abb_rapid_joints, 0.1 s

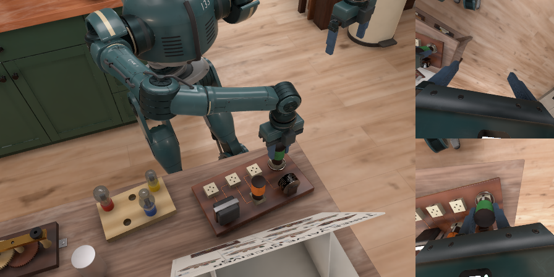R joints 96 2 -106 73 -80 77 -102, 480 48 85, 0 -1 -100, 15 99 -1, 36. L joints 119 64 -95 103 -73 107 -139, 412 328 294, 0 0 -100, 0 100 0, 110. Torso joints 379. Base. Camera 921 -418 884, -57 31 -76, 55 83 -7
T_ROB_R: MoveAbsJ [95.6,1.7,-106.0,73.4,-80.0,76.8,-101.7], vmax, fine, tool0;
T_ROB_R: g_MoveTo 36.3;
T_ROB_L: MoveAbsJ [119.2,64.3,-95.5,103.1,-72.5,107.3,-139.2], vmax, fine, tool0;
T_ROB_L: g_MoveTo 110.0;
Set_torso [379.5];
Set_base [0.0,0.0,0.0];

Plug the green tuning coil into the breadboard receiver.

T_ROB_R: MoveAbsJ [95.7,2.0,-105.9,73.9,-80.0,76.8,-101.6], vmax, fine, tool0;
T_ROB_R: g_MoveTo 0.0;
T_ROB_L: MoveAbsJ [119.2,64.4,-95.5,103.3,-72.5,107.3,-139.0], vmax, fine, tool0;
Set_base [-0.1,-0.1,0.0];
